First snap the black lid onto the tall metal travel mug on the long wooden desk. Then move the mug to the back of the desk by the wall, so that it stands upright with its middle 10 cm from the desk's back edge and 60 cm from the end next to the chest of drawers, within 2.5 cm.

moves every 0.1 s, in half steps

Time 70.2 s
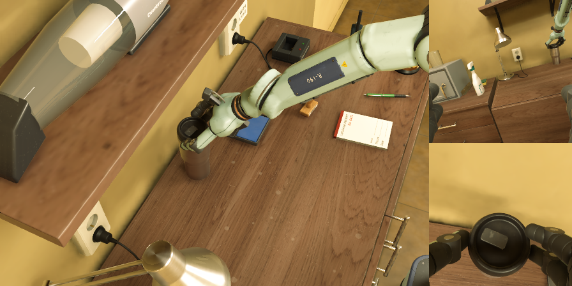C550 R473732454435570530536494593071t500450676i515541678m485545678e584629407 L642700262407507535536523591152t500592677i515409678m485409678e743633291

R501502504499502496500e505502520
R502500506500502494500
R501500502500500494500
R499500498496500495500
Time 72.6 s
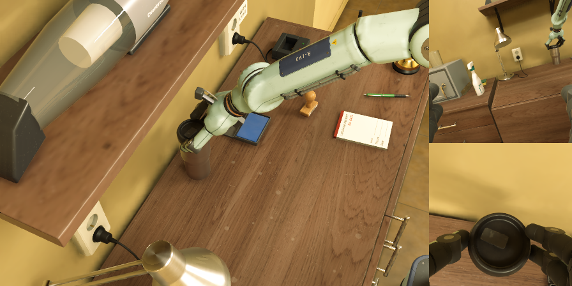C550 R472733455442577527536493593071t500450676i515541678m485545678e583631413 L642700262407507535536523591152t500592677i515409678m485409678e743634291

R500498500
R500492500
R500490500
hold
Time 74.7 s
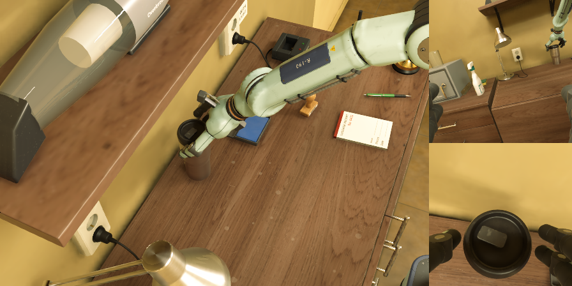C550 R473736455440575528536495593100t500437676i515559678m485559678e582631413 L642700262407507535536523591152t500592677i515409678m485409678e743633291

R499508498499500504500
R500510500
R501514502499500503500
R501514502499500504500
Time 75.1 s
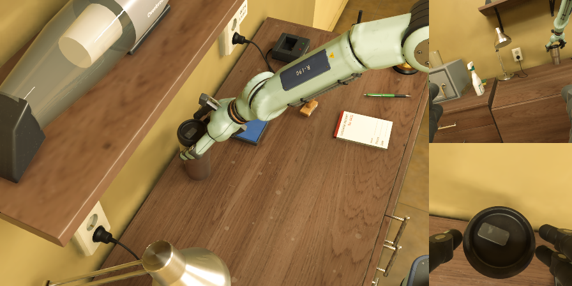C550 R473739455438574527536496593098t500438676i515559678m485559678e581632413 L642700262407507535536523591152t500592677i515409678m485409678e743633291

R501512502
R501506497501500504500
R501506497501500504500
R503514497499498504500e483506468
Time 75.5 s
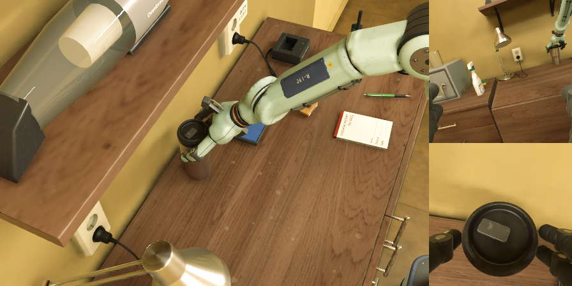C550 R473741455436572527536497593098t500438676i515559678m485559678e579632409 L642700262407507535536523591152t500592677i515409678m485409678e743633291

R502518499500500506500e476510462
R500516500501500508500e473512458
R499514503501500508500e474512462
R501514502501500508500e474514469
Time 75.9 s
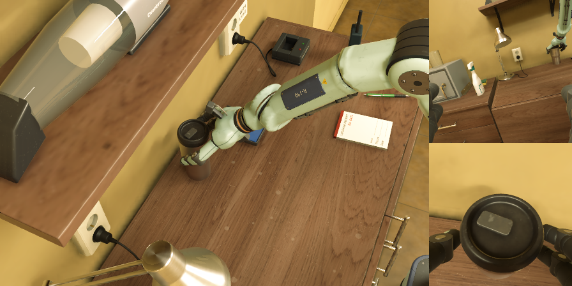C550 R473744455432569526535499594098t500438676i515559678m485559678e574634401 L642700262407507535536523591152t500592677i515409678m485409678e743634291

R501518502500500506500e475516470
R501516502502500506500
R501512502502500506500
hold
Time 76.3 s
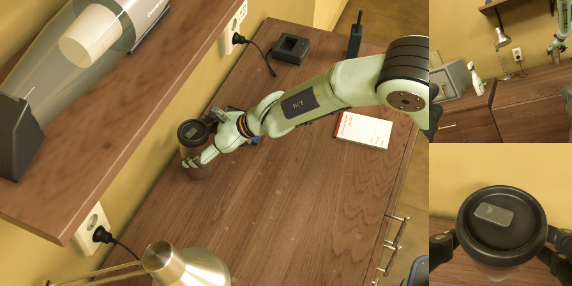C550 R473747455429565527535500594098t500438676i515559678m485559678e569637396 L642700262407507535536523591152t500592677i515409678m485409678e743634291

hold
hold
R501502497t500504500i500497500m500497500
R503502497t500508500i500493500m500494500
Rt500511500i500490500m500490500
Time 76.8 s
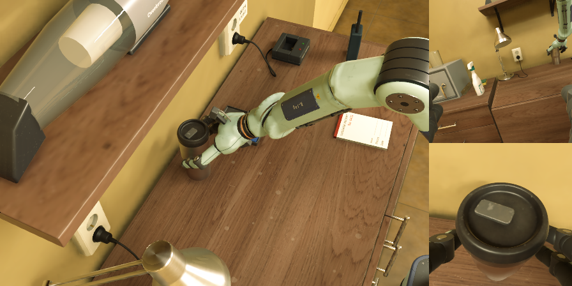C550 R473747455429565527535500594095t500440676i515558678m485558678e569638395 L642700262407507535536523591152t500592677i515409678m485409678e743634291

Rt500510500i500489500m500489500
Rt500508500i500488500m500489500
Rt500499500i500488500m500489500
Rt500504500i500498500m500498500
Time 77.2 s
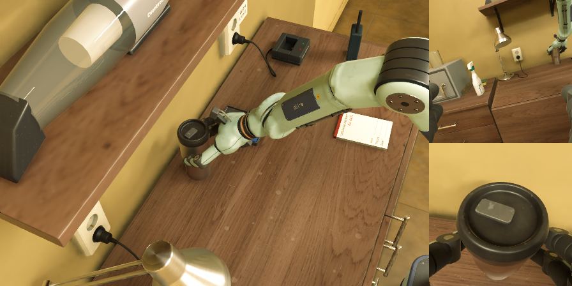C550 R473747455429565527536500593074t500449677i515545678m485546679e569638395 L642700262407507535536523591152t500592677i515409678m485409678e743634291

Rt500516498i500493499m500492499
Rt500529495i500487497m500486497
Rt500529494i500482496m500482496
Rt500529494i500478496m500477496
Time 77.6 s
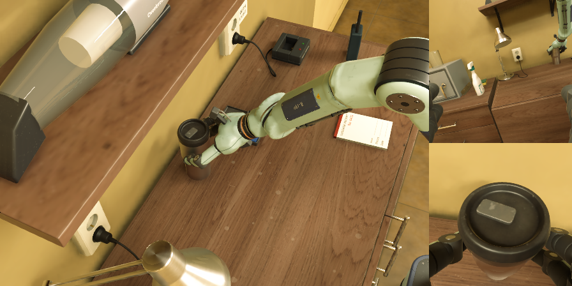C550 R473747454429565527535500593072t500453676i515546678m485547678e569638395 L642700262407507535536523591152t500592677i515409678m485409678e743634291

Ri500477496m500476496
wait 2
R502488499
R507478502
R523482507
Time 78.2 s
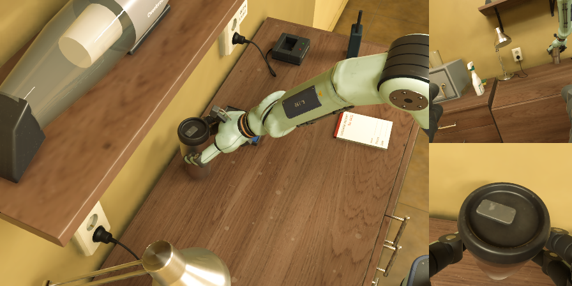C550 R474745455429565527535500593071t500452676i515546678m485546678e571636396 L642700262407507535536523591152t500592677i515409678m485409678e743634291

R537494511
R530510507
R512518504
R502516499
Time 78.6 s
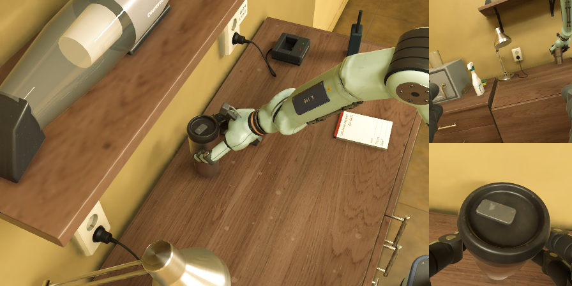C550 R479747456429565527535500594071t500452676i515546678m485546678e572635396 L642700262407507535536523591152t500592677i515409678m485409678e743634291

hold
hold
hold
R500502500t500521496i500483497m500482497
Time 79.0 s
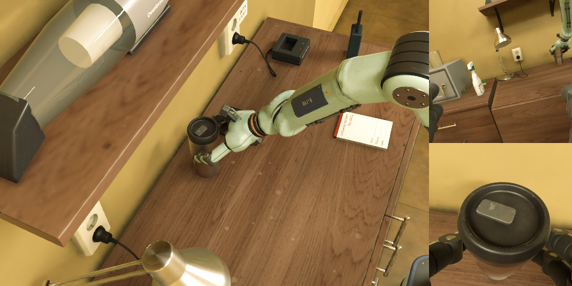C550 R479747456429565527535500594071t500452676i515546678m485546678e571636396 L642700262407507535536523591152t500592677i515409678m485409678e743634291

R501504502t500507499i500494499m500494499
Rt500499500i500501500m500501500
hold
Ri500501500m500501500
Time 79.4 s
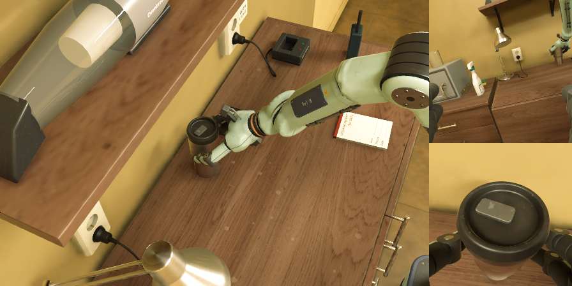C550 R479748456429565527535500593075t500450676i515547678m485548678e571636396 L642700262407507535536523591152t500592677i515409678m485409678e743634291

Rt500501500i500501500m500501500
Rt500498500i500503500m500503500
R502498499t500494500i500507500m500507500
R509496497t500489500i500510500m500509500
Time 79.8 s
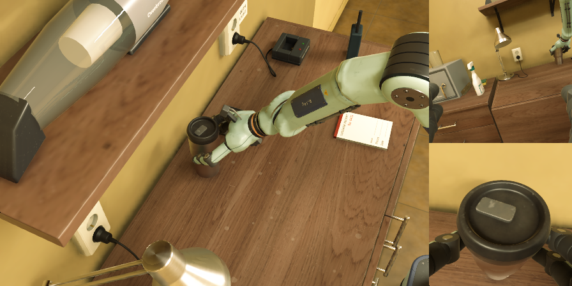C550 R479748456429565527535500593084t500446676i515552678m485552678e571636396 L642700262407507535536523591152t500592677i515409678m485409678e743634291

R520494491t500489500i500511500m500511500
R528492488t500489500i500511500m500511500e529480511
R532488487t500490500i500511500m500511500e537476517
R536488488t500492500i500509500m500509500
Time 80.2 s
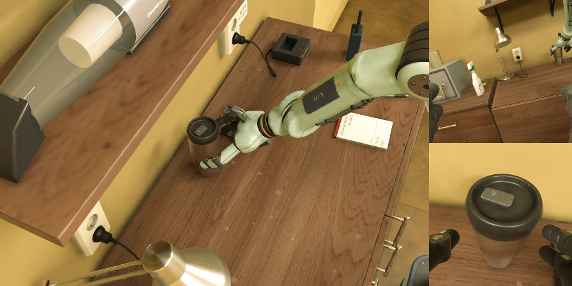C550 R485746454429565527536500593111t500433676i515566678m485566678e577632398 L642700262407507535536523591152t500592677i515409678m485409678e743634291

R535488486t500495500
R528488488
R521488493
R519488494e521488493
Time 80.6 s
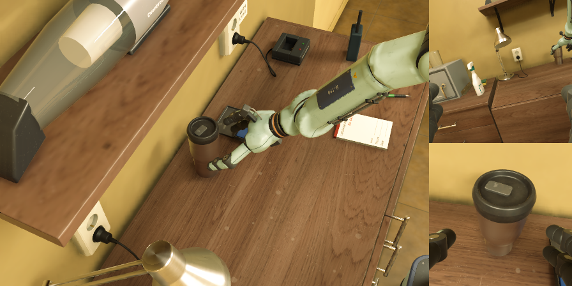C550 R491743452429565527536500593117t500429677i515569678m485569678e584628399 L642700262407507535536523591152t500592677i515409678m485409678e743634291

R519486494e518490483
R518486492e515492476
R519486494e514492472
R519484494e512494468
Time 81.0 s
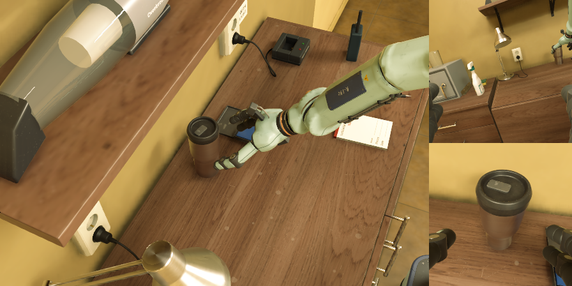C550 R495740450429565527535500594117t500429677i515569678m485569678e587627395 L642700262407507535536523591152t500592677i515409678m485409678e743634291

R519484494e514494466
R528476488e519494451
R535462486e530492433
R537456485e534492431
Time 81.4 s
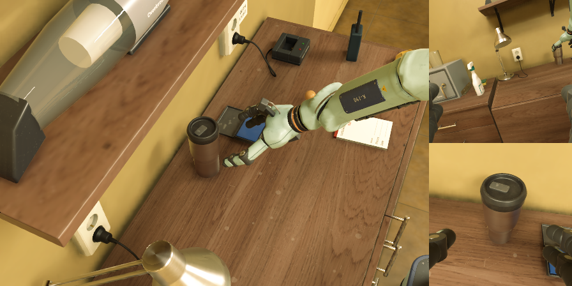C550 R502734447429565527535500594118t500429676i515569678m485569678e592625384 L642700262407507535536523591152t500592677i515409678m485409678e743634291

R528466490
R517482494
R506494498
hold
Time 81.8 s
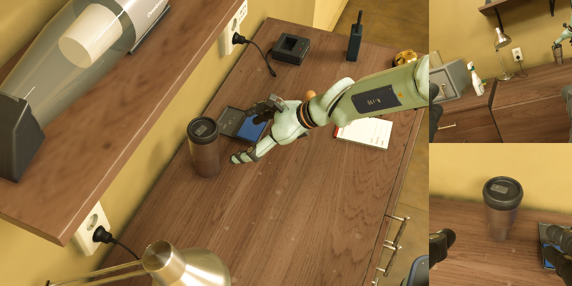C550 R505730446429565527536500593118t500429676i515569678m485569678e596624378 L642700262407507535536523591152t500592677i515409678m485409678e743634291

hold
hold
hold
hold
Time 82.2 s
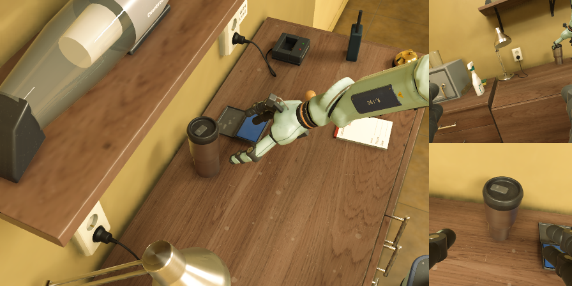C550 R505730446429565527536500593118t500429676i515569678m485569678e596624378 L642700262407507535536523591152t500592677i515409678m485409678e743634291

hold
hold
hold
hold
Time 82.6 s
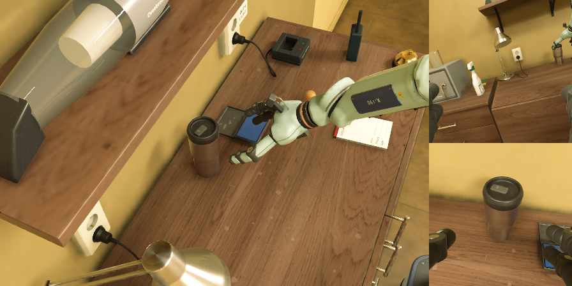C550 R505730446429565527536500593118t500429676i515569678m485569678e596624378 L642700262407507535536523591152t500592677i515409678m485409678e743634291

done
